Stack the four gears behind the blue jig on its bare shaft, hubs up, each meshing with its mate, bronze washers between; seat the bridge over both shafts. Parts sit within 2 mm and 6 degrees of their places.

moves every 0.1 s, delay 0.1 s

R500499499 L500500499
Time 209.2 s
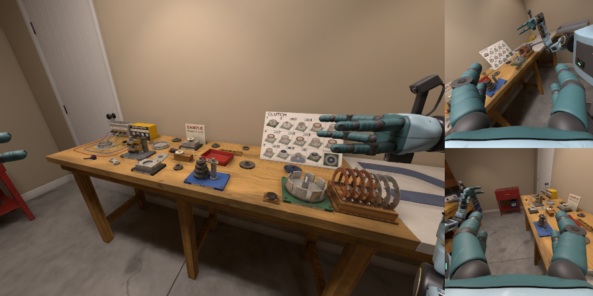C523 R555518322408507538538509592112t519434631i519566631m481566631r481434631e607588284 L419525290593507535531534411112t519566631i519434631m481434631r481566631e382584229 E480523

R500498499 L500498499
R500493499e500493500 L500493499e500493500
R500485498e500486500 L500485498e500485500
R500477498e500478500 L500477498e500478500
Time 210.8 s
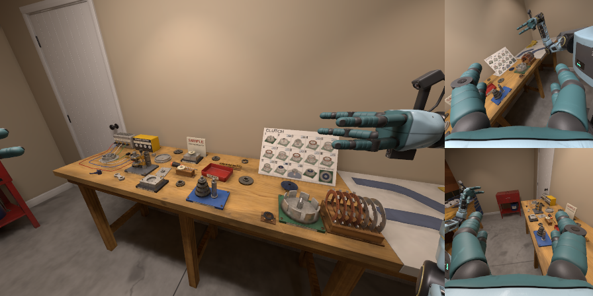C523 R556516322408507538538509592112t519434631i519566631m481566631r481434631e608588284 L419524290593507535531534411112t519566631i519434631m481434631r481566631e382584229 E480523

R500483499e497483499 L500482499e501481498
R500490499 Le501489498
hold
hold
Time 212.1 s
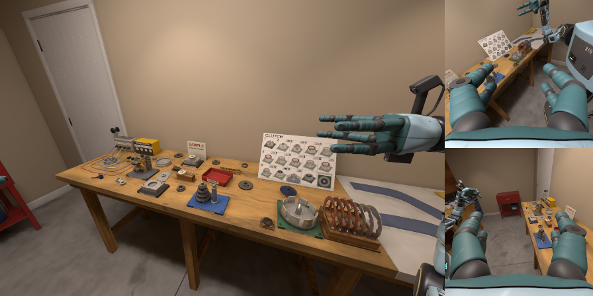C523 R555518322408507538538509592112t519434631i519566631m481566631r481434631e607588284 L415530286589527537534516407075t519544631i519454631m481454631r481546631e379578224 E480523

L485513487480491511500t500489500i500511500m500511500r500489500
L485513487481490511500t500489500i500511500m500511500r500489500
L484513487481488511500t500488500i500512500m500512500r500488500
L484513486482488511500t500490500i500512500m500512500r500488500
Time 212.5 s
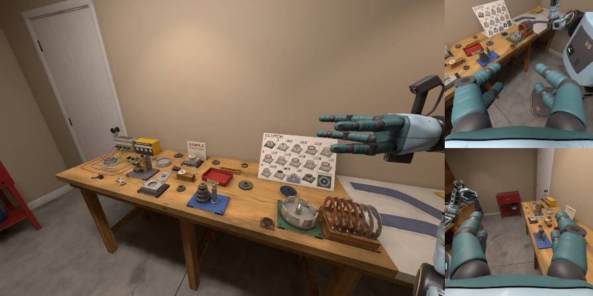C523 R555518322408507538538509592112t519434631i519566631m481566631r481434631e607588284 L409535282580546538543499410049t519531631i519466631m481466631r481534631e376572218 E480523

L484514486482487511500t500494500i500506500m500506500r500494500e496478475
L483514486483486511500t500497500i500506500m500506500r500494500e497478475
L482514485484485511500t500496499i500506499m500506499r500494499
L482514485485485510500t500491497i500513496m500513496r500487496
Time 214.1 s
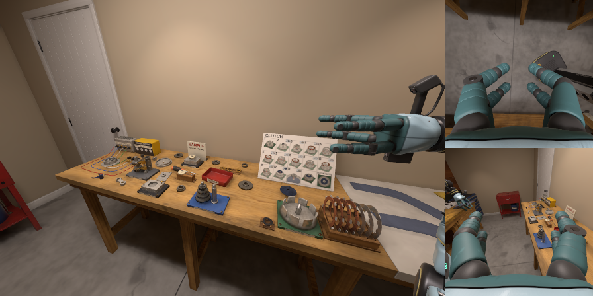C523 R555518322408507538538509592112t519434631i519566631m481566631r481434631e607588284 L382557263511594532597496478029t519523631i519477631m481477631r481523631e381548183 E480523

L477513481497479512500
L477513481498479512500
L476513480499479512500
L476513480500480513500
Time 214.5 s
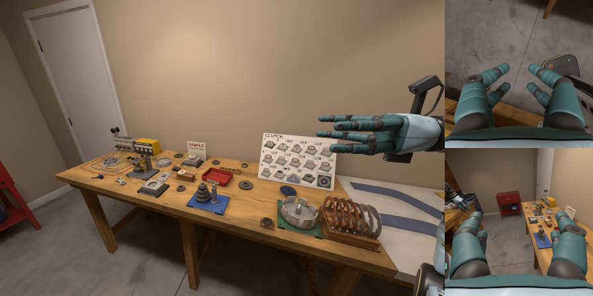C523 R555518322408507538538509592112t519434631i519566631m481566631r481434631e607588284 L373562257490595529600510502029t519523631i519477631m481477631r481523631e388542173 E480523

L474512479501480513500
L473511478502480513500e520495480
L472510477503480513500e519499481
L471509477504481513500
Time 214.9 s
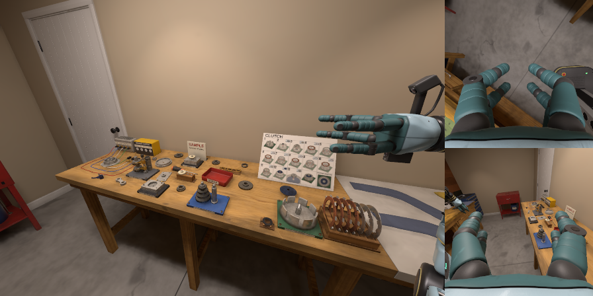C523 R555518322408507538538509592112t519434631i519566631m481566631r481434631e607588284 L364566251472592526595522523029t519523631i519477631m481477631r481523631e395539166 E480523

L473507478504484512500
L475505480504487510500
L480503484503490508500
L485501488502493505500
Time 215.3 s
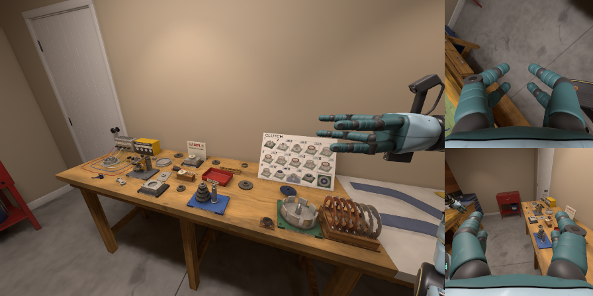C523 R555517322408507538538509592112t519434631i519566631m481566631r481434631e607588284 L353568243453585522583534544029t519523631i519477631m481477631r481523631e402538160 E480523

L491500493501496503500
hold
hold
hold
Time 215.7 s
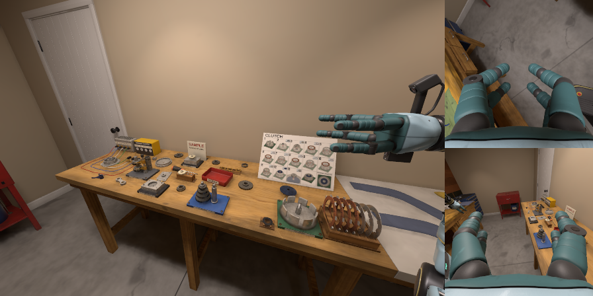C523 R555517322408507538538509592112t519434631i519566631m481566631r481434631e607588284 L350569240449583521579536549029t519523631i519477631m481477631r481523631e404538158 E480523

hold
B502499495
B506498486
B510496475
B514495465
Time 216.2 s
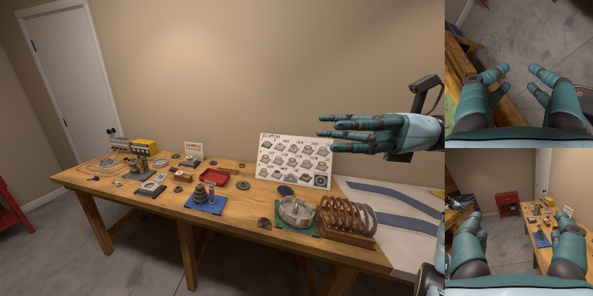C523 R555517322408507538538509592112t519434631i519566631m481566631r481434631e606588285 L350569241449583521579536549029t519523631i519477631m481477631r481523631e404538158 E480523

B518493456
B521492447
B524490439
B526489432
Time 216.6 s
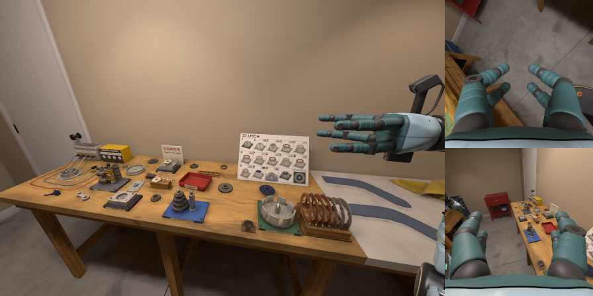C523 R555517322408507538538509592112t519434631i519566631m481566631r481434631e606588285 L350569240449583521579536549029t519523631i519477631m481477631r481523631e405538155 E480523

B529487427
B530487423
B531486420
B532486419
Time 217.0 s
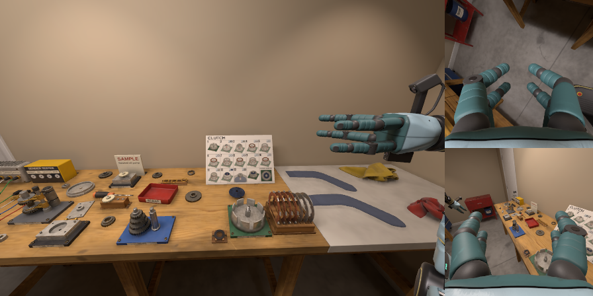C523 R555517322408507538538509592112t519434631i519566631m481566631r481434631e605588285 L350569240449583521579536549029t519523631i519477631m481477631r481523631e406538154 E480523

B533486419
B532486419
B530487421
B529487425
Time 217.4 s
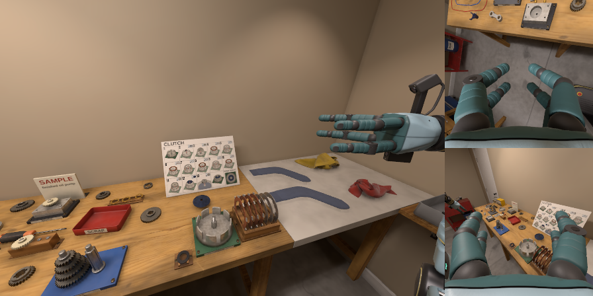C523 R555517322408507538538509592112t519434631i519566631m481566631r481434631e605588285 L350569240449584521579536549029t519523631i519477631m481477631r481523631e406538153 E480523

B527488431
B525489437
B522491445
B519493453
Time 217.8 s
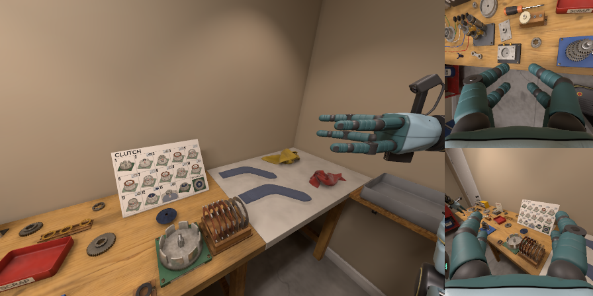C523 R555518322408507538538509592112t519434631i519566631m481566631r481434631e606588285 L350569240449583521579537549029t519523631i519477631m481477631r481523631e405538155 E480523

B515494462
B511496471
B507497482
B503499492
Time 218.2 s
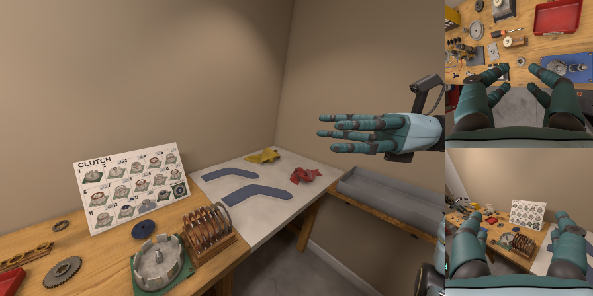C523 R555518322408507538538509592112t519434631i519566631m481566631r481434631e607588284 L350568240449583520579537549029t519523631i519477631m481477631r481523631e404538157 E480523

L500500498
hold
hold
hold
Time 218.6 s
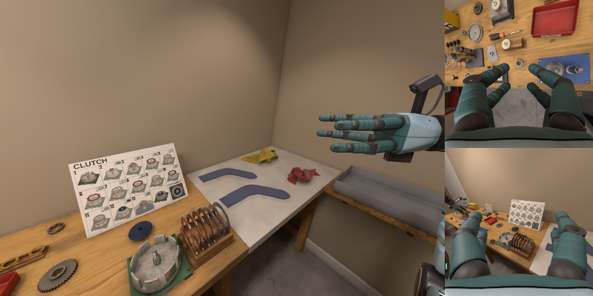C523 R555517322408507538538509592112t519434631i519566631m481566631r481434631e607588284 L350569240449583521579537549029t519523631i519477631m481477631r481523631e404538159 E480523

hold
E505502
E523507
E552515
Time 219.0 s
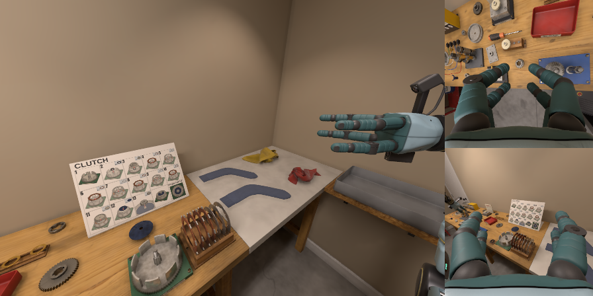C523 R556517321408507539539509592112t519434631i519566631m481566631r481434631e608588283 L350568242449583521580537548029t519523631i519477631m481477631r481523631e403538159 E480523

E585525
E615534
E638541
E653545
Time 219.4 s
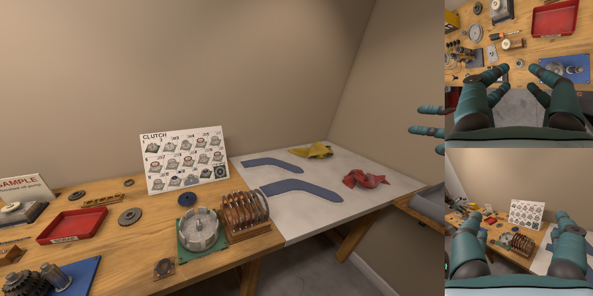C529 R586515296428507569569509572112t519434631i519566631m481566631r481434631e621585242 L366566294460583538592537517029t519523631i519477631m481477631r481523631e386535199 E501529

E658546
E653545
E637540
E612533
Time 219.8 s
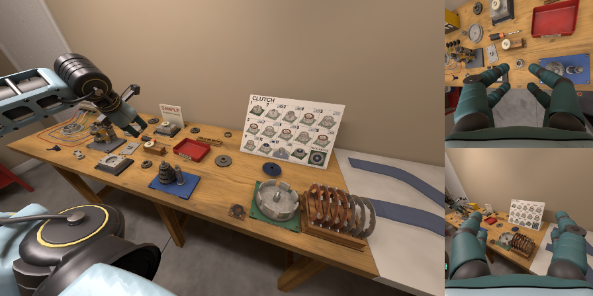C540 R611511231485507599599509514112t519434631i519566631m481566631r481434631e605581168 L435562365491583554583537457029t519523631i519477631m481477631r481523631e392531277 E539540

E580523
hold
hold
hold
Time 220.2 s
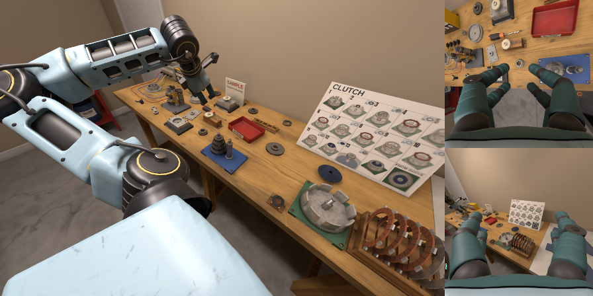C546 R605509196518507598598509481112t519434631i519566631m481566631r481434631e579579138 L484560380510583554564537432029t519523631i519477631m481477631r481523631e414529311 E558546

hold
hold
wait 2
L496501503502498500500
L493504506503496499500
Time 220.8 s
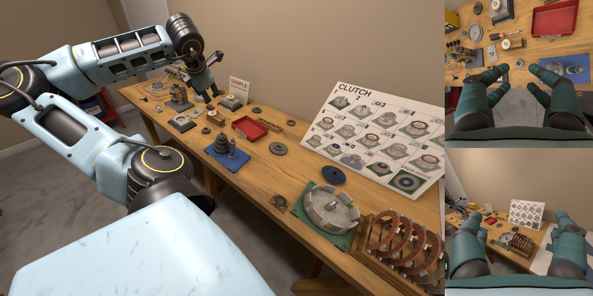C546 R605509195520507598598509480112t519434631i519566631m481566631r481434631e578579137 L486560381511583554563537431029t519523631i519477631m481477631r481523631e415529312 E559546

L489512509506493498500
L487521510508491497500
L487534510509490496500
L488545509510490496500
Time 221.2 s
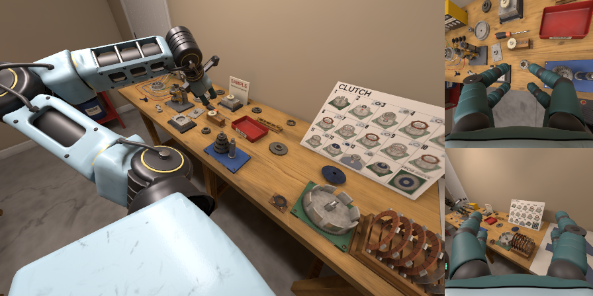C546 R605509195520507598598509480112t519434631i519566631m481566631r481434631e578579137 L482565384507579561569540440029t519523631i519477631m481477631r481523631e414529310 E559546

L491551507509491497500
L494551504507493497500e499504502
L496545502504496498500
L498538500503498498500
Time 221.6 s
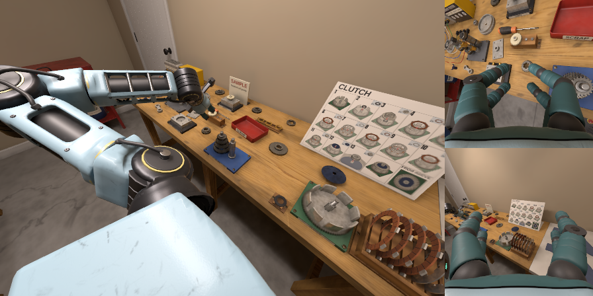C546 R605509195520507598598509480112t519434631i519566631m481566631r481434631e578579137 L479581387504572569577542452029t519523631i519477631m481477631r481523631e413529308 E559546

L499528499
L499520499501499500500
L499511499
hold
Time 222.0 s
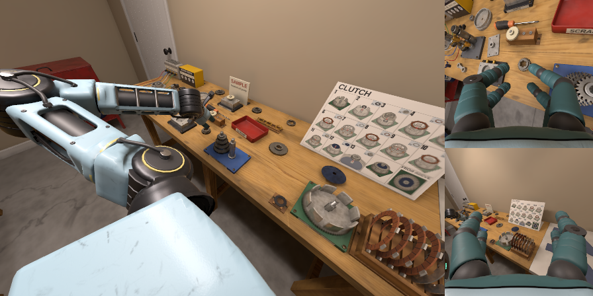C546 R605509195520507598598509480112t519434631i519566631m481566631r481434631e578579137 L479591387504571571578542454029t519523631i519477631m481477631r481523631e414531310 E559546

hold
L500500500
hold
L500500501
L499502505497500500500
L499506511493500500500
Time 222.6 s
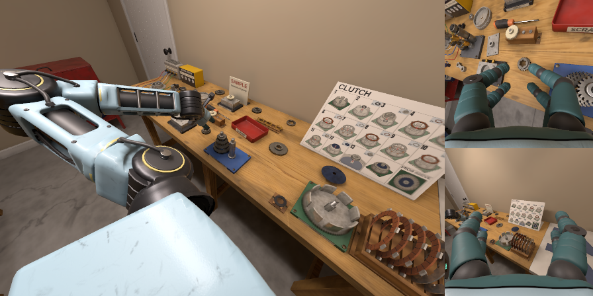C546 R605509195520507598598509480112t519434631i519566631m481566631r481434631e578579137 L479592387503571571578543454029t519523631i519477631m481477631r481523631e414531311 E559546

L499510518488499500500
L499513523484499500500
L499515525480499500500
L499516525478499500500
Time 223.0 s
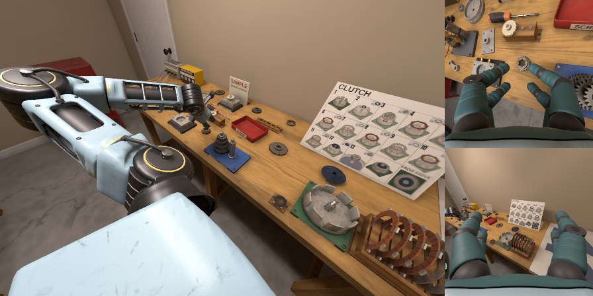C546 R605509195520507598598509480112t519434631i519566631m481566631r481434631e578579137 L478595392502579562578537450029t519523631i519477631m481477631r481523631e417531316 E559546

L499517523477498500500
L499517522477498500500
L499519520476498500500
L500521518477499500500
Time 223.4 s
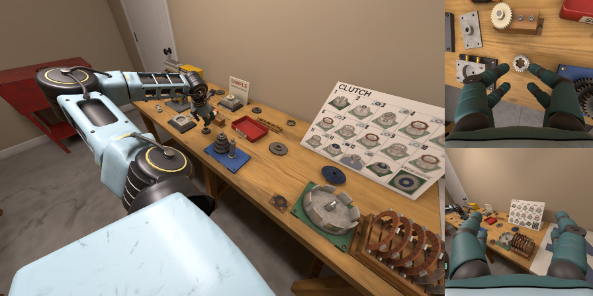C546 R605509195520507598598509480112t519434631i519566631m481566631r481434631e578579137 L478601400501593538579522443029t519523631i519477631m481477631r481523631e423535327 E559546

L500523515477499500500
L500525513479499500500
L499526508483499501500
L499526505488499501500
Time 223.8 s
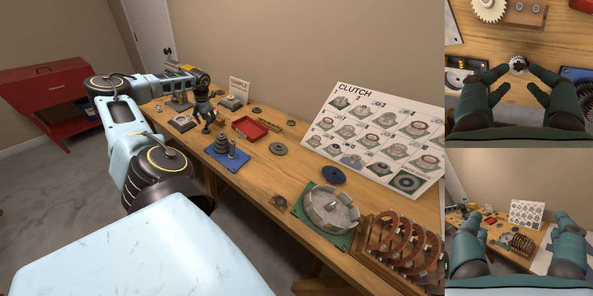C546 R605509195520507598598509480112t519434631i519566631m481566631r481434631e578579137 L478609405501599511580505440029t519523631i519477631m481477631r481523631e433543338 E559546

L499523501
L499518500
L499511499
hold
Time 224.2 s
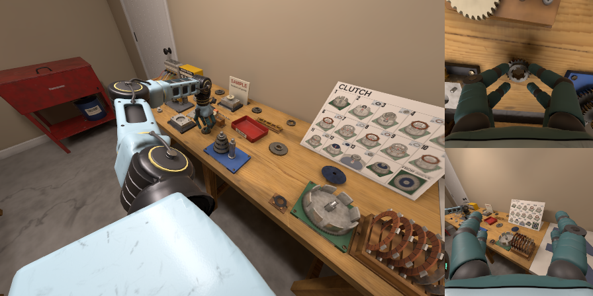C546 R605509195520507598598509480112t519434631i519566631m481566631r481434631e577579136 L478618406500600499580499440029t519523631i519477631m481477631r481523631e439547342 E559546

L499501499
hold
hold
hold
hold
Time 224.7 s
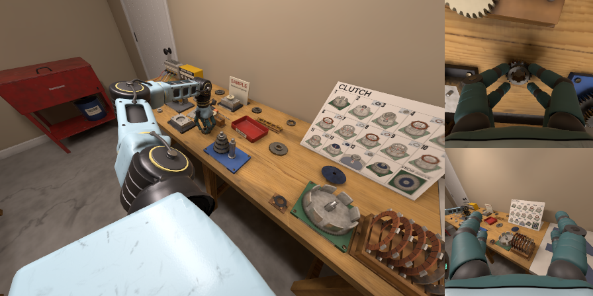C546 R605509195520507598598509480112t519434631i519566631m481566631r481434631e578579137 L478619406500600500580500440029t519523631i519477631m481477631r481523631e439548342 E559546

hold
hold
L499498499
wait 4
L500500499t500495500i500506500m500506500r500494500
L500501499
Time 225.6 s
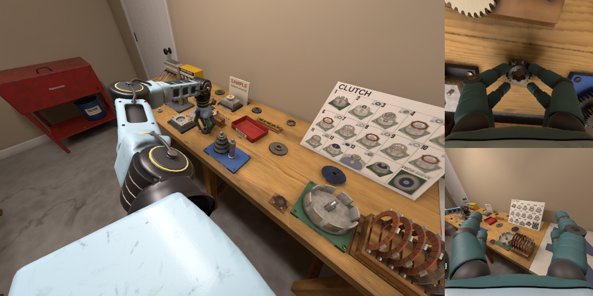C546 R605509195520507598598509480112t519434631i519566631m481566631r481434631e578579137 L478619406500600500580500440029t519523631i519477631m481477631r481523631e439547342 E559546

Lt500495500
Lt500495500i500506500m500506500r500494500
Lt500495500i500501500m500506500r500494500
Lt500501500m500506500r500494500
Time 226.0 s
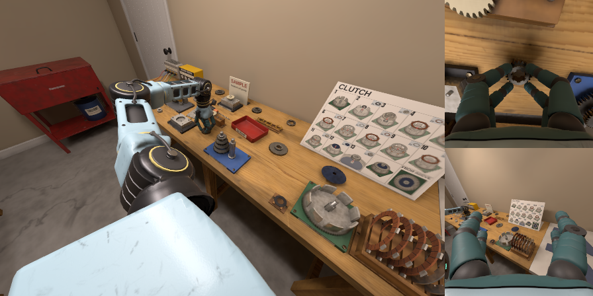C546 R605509195520507598598509480112t519434631i519566631m481566631r481434631e578579137 L478619406500600500580500440019t519517631i519482632m481483631r481517631e439548342 E559546

Lt500497499i500507498m500505498r500495498
Lt500495498i500511496m500509496r500492496
Lm500508496
Lt500494498i500511496m500508497r500492497
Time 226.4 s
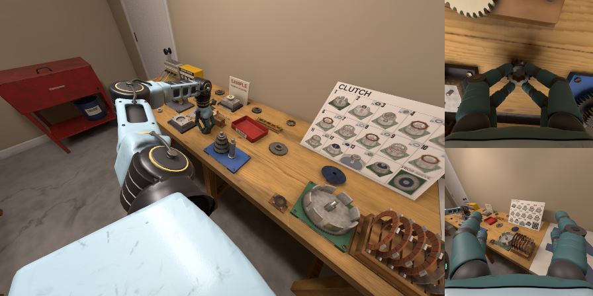C546 R605509195520507598598509480112t519434631i519566631m481566631r481434631e578579137 L478619406500600500580500440015t519515631i519484631m481487631r481512631e439548342 E559546

Lt500495498i500510497m500507497r500493497
Lt500494498i500511496m500508497r500492497
Li500512496m500510496r500490496
L499501500t500493497i500513494m500511495r500489495
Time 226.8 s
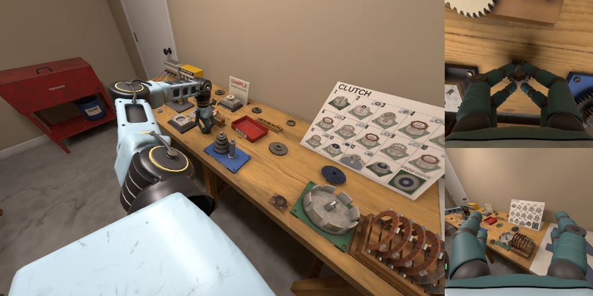C546 R605509195520507598598509480112t519434631i519566631m481566631r481434631e578579137 L478619406500600500580500440010t519513630i519487630m481490630r481511630e439548343 E559546

Lt499492497i500514494m500512495r500488495
L499500500t499491496i500516493m500513494r500486494
L499492500
L500482499t499489496i500518492m500515493r500484493
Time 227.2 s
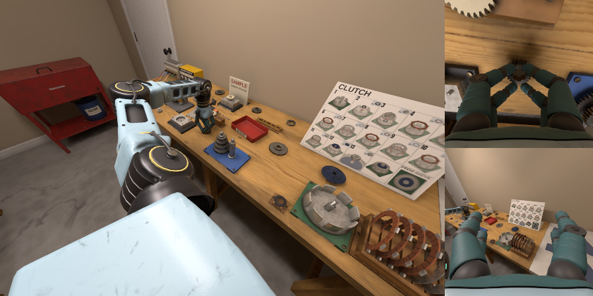C546 R605509195520507598598509480112t519434631i519566631m481566631r481434631e578579137 L478619406500600500580500440010t519513630i519487630m481490630r481511630e439548342 E559546

L501465497500498500500t499491496i500516493m500513494r500487494
L503452493500495500500t499493498i500513495m500510496r500489496
L508442487500490500500
L512440481499484500500t499492497i500515494m500512495r500488495e494497496
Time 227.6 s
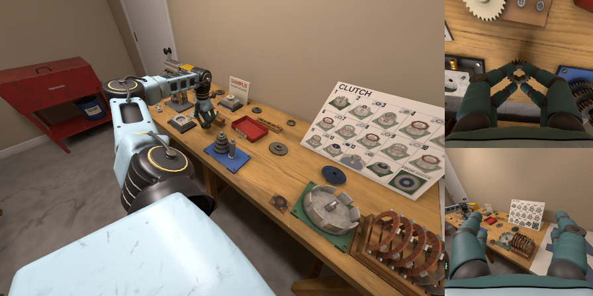C546 R605509195520507598598509480112t519434631i519566631m481566631r481434631e578579136 L479607405500600500582500443010t519513630i519487630m481490630r481511630e437546341 E559546

L516445475499480500500t499490496i500517493m500513494r500486493
L518453471499477500500t499489495i500518491m500515492r500484491
L520461469500476500500r500484492
L521469468500475500500
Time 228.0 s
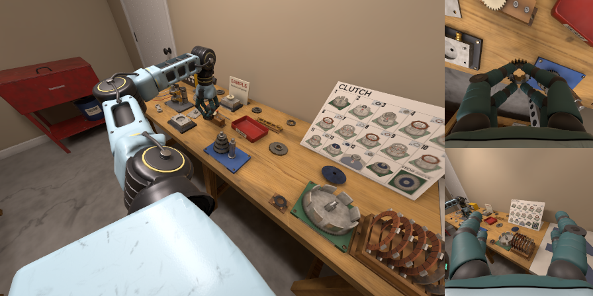C546 R605509195520507598598509480112t519434631i519566631m481566631r481434631e578579136 L484589397500600500593500464010t519513630i519487631m481490630r481510630e435544340 E559546

L522474467500475500500
L522479467499475500500
L522482466499476499500
L522485466499476499500
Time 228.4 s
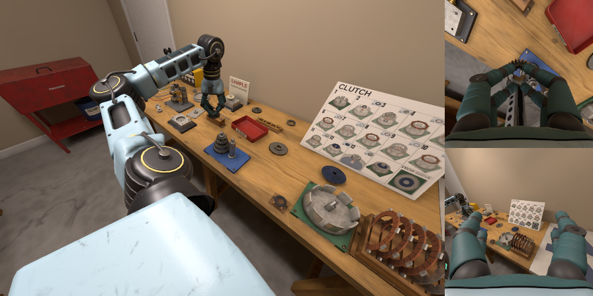C546 R605509195520507598598509480112t519434631i519566631m481566631r481434631e578579137 L492580386500600500600500492010t519513630i519487631m481490630r481510630e434543339 E559546

L522488467499475499500
L521490467499475500500
L521494468499475500500
L521496468499475500500
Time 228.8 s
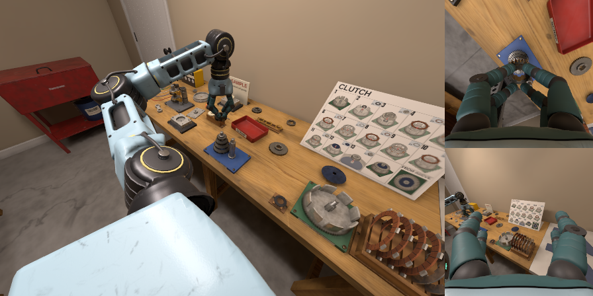C546 R605509195520507598598509480112t519434631i519566631m481566631r481434631e578579137 L500576375500600500598499521010t519513630i519487631m481490630r481510630e435543339 E559546

L520498469499475500500
L519500470500476499500
L518503473500476499500
L516506475500477499500
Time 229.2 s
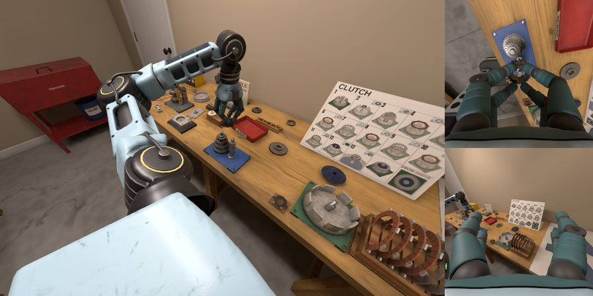C546 R605509195520507598598509480112t519434631i519566631m481566631r481434631e577579137 L507576365501600500587499549010t519513630i519487631m481490630r481510630e437544341 E559546

L513509480499479500500
L509511486499482500500
L505513491499487500500
L501514495500491500500
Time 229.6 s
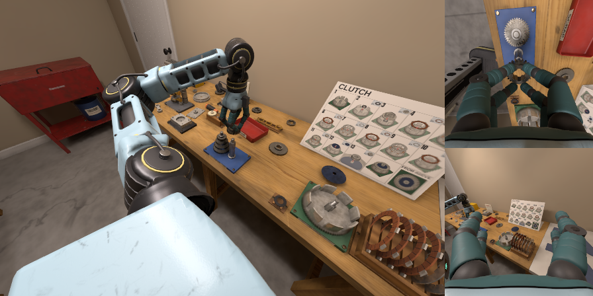C546 R605509195520507598598509480112t519434631i519566631m481566631r481434631e577579137 L511580359500600500573500569010t519513630i519487631m481490630r481510630e439545342 E559546

L499515498500496500500
L499513499
L499509500
hold
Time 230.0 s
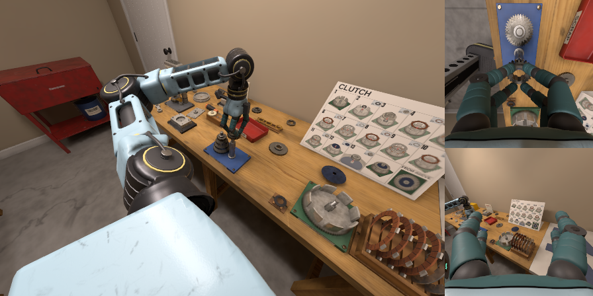C546 R605509195520507598598509480112t519434631i519566631m481566631r481434631e577579137 L511584358500600500569500572010t519513630i519487631m481490630r481510630e438545342 E559546

hold
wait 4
L499500500
L499502501
L498505501
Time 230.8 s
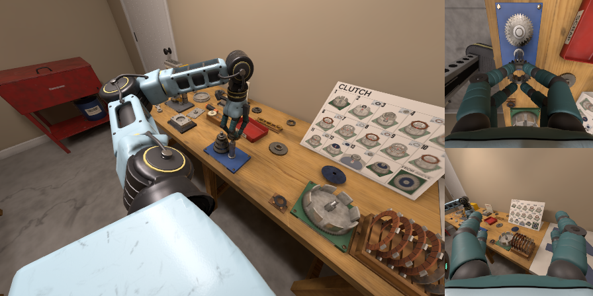C546 R605509195520507598598509480112t519434631i519566631m481566631r481434631e577579137 L511586358500600500569500572010t519513630i519487631m481490630r481510630e438545342 E559546

L498506500
L498506500
L499506499
L499506499
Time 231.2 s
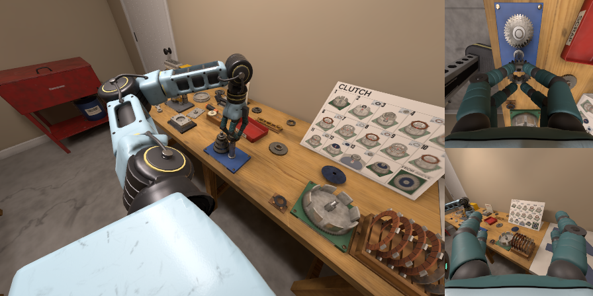C546 R605509195520507598598509480112t519434631i519566631m481566631r481434631e577579137 L511588359500600500569500572010t519513630i519487631m481490630r481510630e437544341 E559546

L499506499
L499506500
L499506500
L499506500
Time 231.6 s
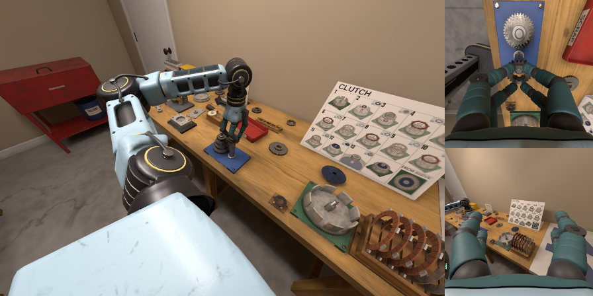C546 R605509195520507598598509480112t519434631i519566631m481566631r481434631e577579137 L511590359500600500569500572010t519513630i519487631m481490630r481510630e437544341 E559546

L499506499
L499506499
L499506499
L500506499
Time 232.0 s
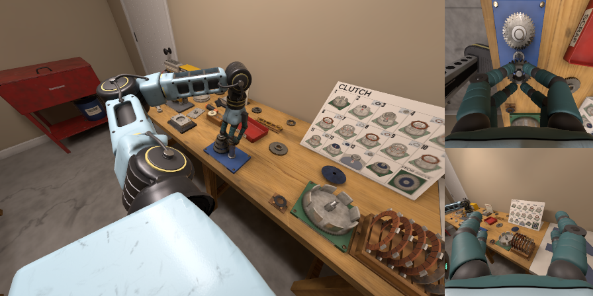C546 R605509195520507598598509480112t519434631i519566631m481566631r481434631e577579137 L511593359500600500569500572010t519513630i519487631m481490630r481510630e437544341 E559546

L500506499
L500507499
L500507499
L500506499
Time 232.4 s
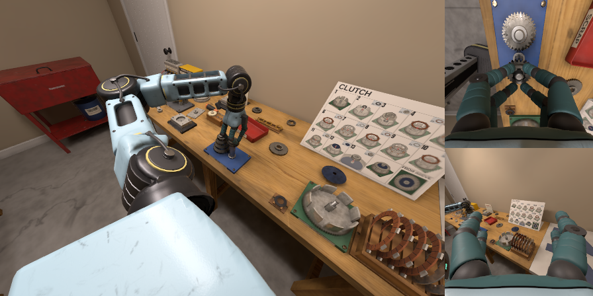C546 R605509195520507598598509480112t519434631i519566631m481566631r481434631e578579137 L511595359500600500569500572010t519513630i519487630m481490630r481510630e437544341 E559546

L500506499
L500506499
L500507499501500500500
L499506499
